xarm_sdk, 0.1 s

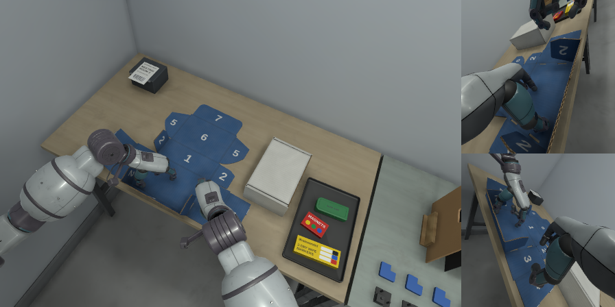R 624 -63 103, 21 6 -98, 74 65 19, 34, tips 23 21 138, 23 96 140, 9 54 93. L 651 152 22, 1 0 -100, -69 73 -1, 56, tips 22 -5 153, 21 -108 154, 8 -54 91. Base. Camera 284 -232 987, 52 18 -84, 45 -89 8
right.set_servo_cartesian([624.1, -62.8, 102.7, 168.7, 5.3, 130.3])
right.set_gripper_position(240)
right.move_thumb(22.9, 21.1, 138.0)
right.move_index(23.3, 95.8, 140.2)
right.move_middle(8.7, 54.3, 93.1)
left.set_servo_cartesian([651.4, 152.1, 22.0, -179.5, 0.2, -136.6])
left.set_gripper_position(397)
left.move_thumb(21.7, -5.1, 152.6)
left.move_index(21.1, -108.0, 154.3)
left.move_middle(8.4, -54.1, 91.4)
base.move(0.0, 0.0, 0.0)

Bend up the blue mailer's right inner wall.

right.set_servo_cartesian([648.6, -98.0, 100.5, 170.7, 2.4, 143.0])
right.set_gripper_position(244)
right.move_thumb(22.9, 21.1, 137.9)
right.move_index(23.6, 96.1, 140.0)
right.move_middle(7.9, 54.3, 92.7)
left.set_servo_cartesian([650.3, 153.9, 3.0, -178.9, 0.0, -136.6])
left.set_gripper_position(373)
left.move_thumb(21.7, -8.7, 153.7)
left.move_index(21.2, -107.3, 154.6)
left.move_middle(8.5, -54.1, 91.5)
base.move(0.0, 0.1, 0.0)
